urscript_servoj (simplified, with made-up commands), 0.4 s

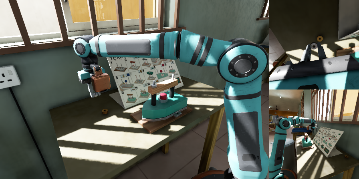R joints -45 10 81 0 88 -144, 561 494 119, 0 0 -100, 15 -99 0, 22. Camera -101 584 448, 82 -37 -44, -43 -90 -5
servoj([-0.7795, 0.1772, 1.4151, 0.0006, 1.5404, -2.5107])
rq_move(203)

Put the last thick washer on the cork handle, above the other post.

servoj([-0.7106, -0.0079, 1.5687, -0.0013, 1.5777, -2.5792])
rq_move(214)
